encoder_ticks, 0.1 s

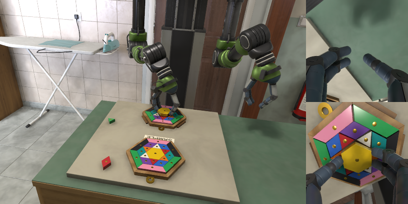R joints -23 -11 117 24 -73 144, 394 -37 886, -1 1 -100, -50 -87 0, 48, tips 0 -33 145, 12 32 146, -12 32 147. L joints 5 -7 130 -29 -94 -140, 422 303 978, 0 0 -100, 58 81 -1, 21, tips 0 20 145, 12 -19 147, -12 -18 147. Torso joints 684. Base. Camera 1164 6 1307, -89 -11 -45, -15 99 5
1781,1920,3382,2320,1212,3681,48,0,-33,145,12,32,146,-12,32,147,2104,1969,3522,1717,982,454,21,0,20,145,12,-19,147,-12,-18,147,684,0,0,2048

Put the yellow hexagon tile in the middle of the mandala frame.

1780,1920,3380,2320,1214,3680,51,0,-35,145,12,34,146,-12,34,147,2104,1969,3523,1717,982,454,21,0,19,145,12,-18,147,-12,-18,147,684,0,0,2048
